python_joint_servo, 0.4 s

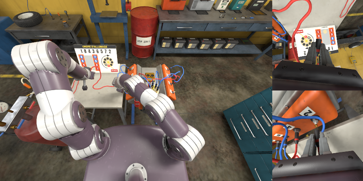R joints -39 72 14 53 -32 34 -3, 538 114 948, 34 -11 -94, -87 35 -35, 15. L joints 19 15 24 112 -1 -14 -27, 520 343 1180, 64 21 -73, 5 95 32, 15. Torso joints 887. Base. Head 0 57. Camera 13 3 1749, 54 0 -84, 0 -100 0
right.servo_j([-0.682, 1.251, 0.241, 0.927, -0.562, 0.592, -0.054])
right.gripper.move(0.015)
left.servo_j([0.324, 0.265, 0.414, 1.953, -0.019, -0.239, -0.479])
left.gripper.move(0.015)
torso.move(0.887)
base.move(0.000, 0.000, 0.000)
head.move(0.001, 0.999)

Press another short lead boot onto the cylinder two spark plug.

right.servo_j([-0.681, 1.251, 0.240, 0.927, -0.561, 0.592, -0.056])
right.gripper.move(0.000)
left.servo_j([0.322, 0.268, 0.413, 1.948, -0.016, -0.235, -0.479])
left.gripper.move(0.000)
